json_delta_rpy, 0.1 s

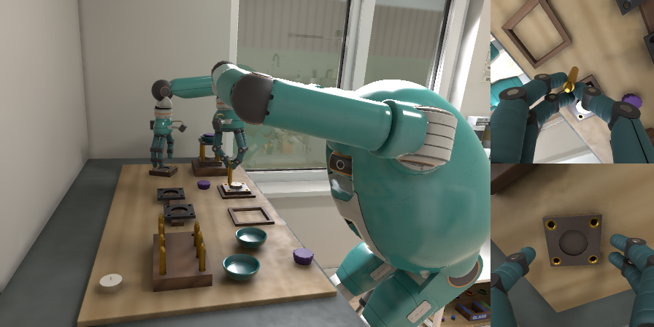R 624 -374 64, -1 -1 -100, 31 95 -1, 86, tips 0 -52 146, 12 51 147, -12 51 147. L 423 -91 137, -9 6 -99, 85 -51 -11, 0, tips 0 8 145, 12 -13 147, -12 -4 145. Base. Camera 527 839 407, -15 -95 -28, -99 14 5

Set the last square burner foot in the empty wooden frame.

{"left": {"position": {"x": -9.8, "y": -21.0, "z": -0.6}}}
